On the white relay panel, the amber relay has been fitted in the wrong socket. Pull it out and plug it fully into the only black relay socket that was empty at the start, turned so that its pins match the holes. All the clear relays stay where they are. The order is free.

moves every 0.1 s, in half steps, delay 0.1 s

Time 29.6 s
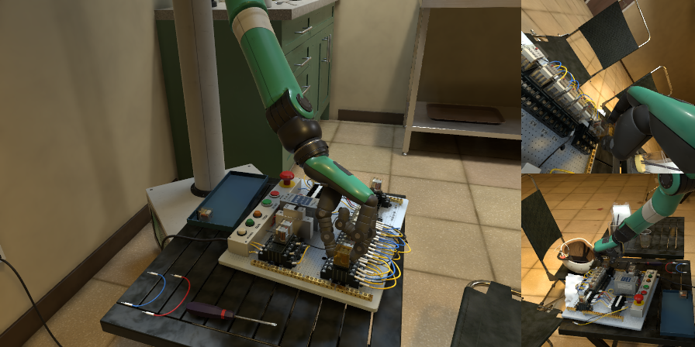C527 R534611389486590458588491453009t520538652i523579654m509556578

R486514515
R486514515
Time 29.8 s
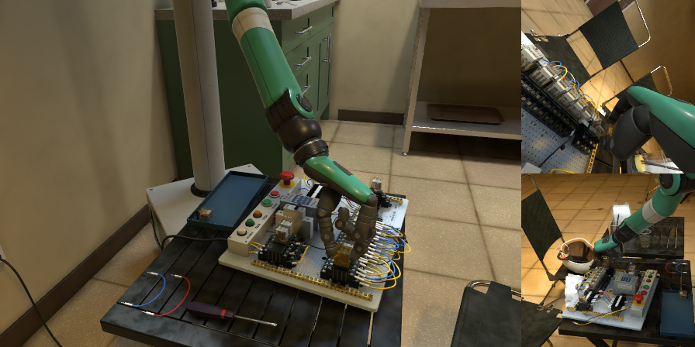C527 R534611389486590458588491453009t520539652i523579655m509556578

R487514513
R489514513
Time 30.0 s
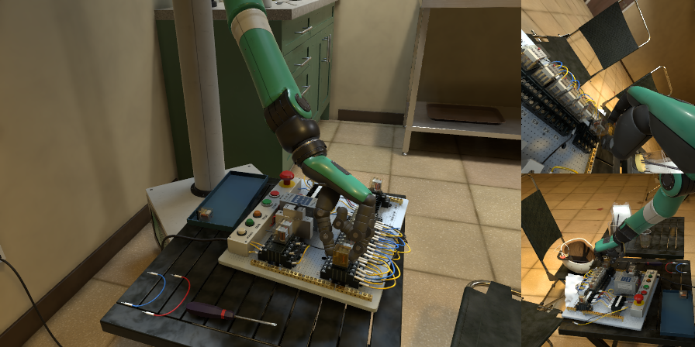C527 R534611389487590458588491453008t520540652i523580655m509556578

hold
R497518510
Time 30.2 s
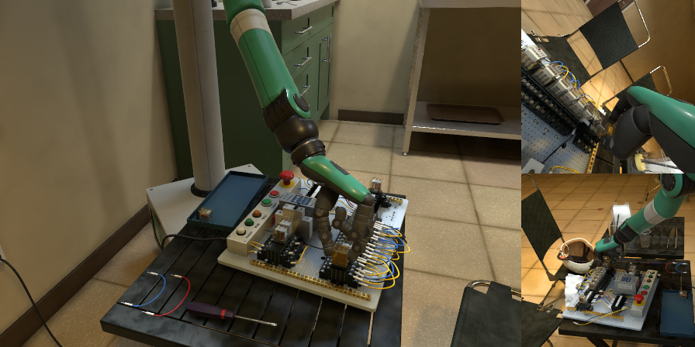C527 R533611389487590457588491453008t520540652i523581655m509556578

R499520510
R498526514502498500500
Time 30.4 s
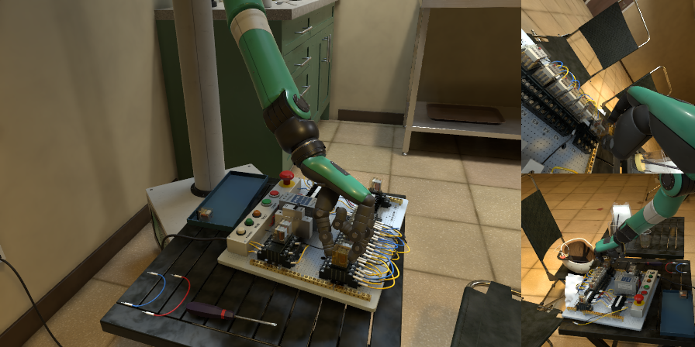C527 R533611389487589457588491453008t520540652i523580655m509556578

R494528517502498498500
R494528519502498498500
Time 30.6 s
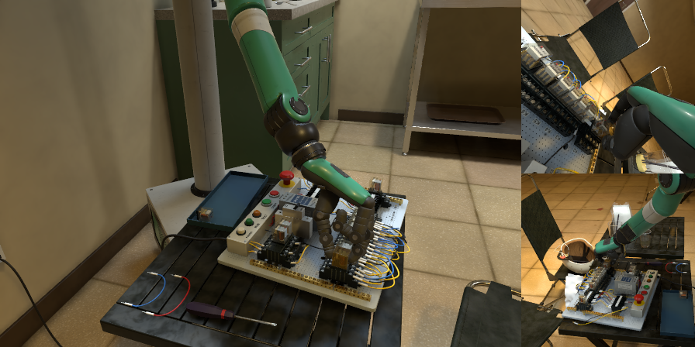C527 R534613389487589457588490453008t519539652i523580654m509556578

R492530521502498498500
R490528521502498500500
